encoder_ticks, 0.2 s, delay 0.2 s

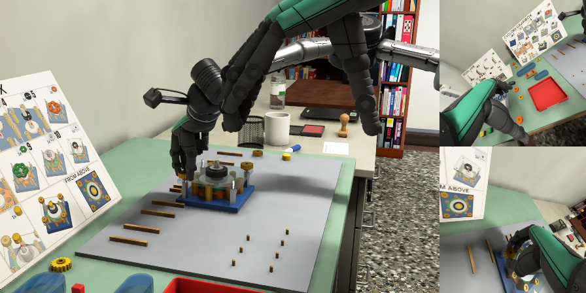R joints 120 25 -111 77 -110 89 -73, 670 -177 77, 0 1 -100, 57 -82 -1, 17, tips 12 31 123, 25 63 125, 6 61 124, -10 40 58, -21 39 53. L joints 114 82 -51 126 93 -101 43, 422 292 307, 0 0 -100, -100 0 0, 96, tips 15 12 123, 21 -106 124, 4 -106 125, -13 -107 122, -28 -104 102. Torso joints 130. Base. Camera 401 732 408, 21 -94 -28, -98 -22 1
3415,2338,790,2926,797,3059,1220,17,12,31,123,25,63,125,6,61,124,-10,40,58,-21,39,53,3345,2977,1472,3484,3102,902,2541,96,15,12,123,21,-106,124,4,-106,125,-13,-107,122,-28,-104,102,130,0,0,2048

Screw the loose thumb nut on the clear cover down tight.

3371,2211,810,2705,869,3213,1401,20,12,28,123,26,66,125,6,63,124,-10,39,60,-21,39,54,3346,2976,1472,3484,3103,902,2542,96,15,12,123,21,-106,124,4,-106,125,-13,-107,122,-28,-104,102,130,0,0,2048
